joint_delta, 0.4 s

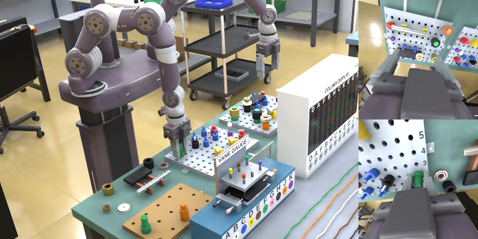R joints -31 33 44 99 8 3 22, 319 -33 43, 0 1 -100, 0 -100 -1, 29. L joints 34 31 14 97 0 39 -34, 403 423 216, 0 0 -100, 0 -100 0, 94. Torso joints 829. Base. Camera 1320 -1019 892, -63 63 -46, 74 67 -10

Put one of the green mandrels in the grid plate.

R498510518476520500481490 L500500499499500502500500 B500500500
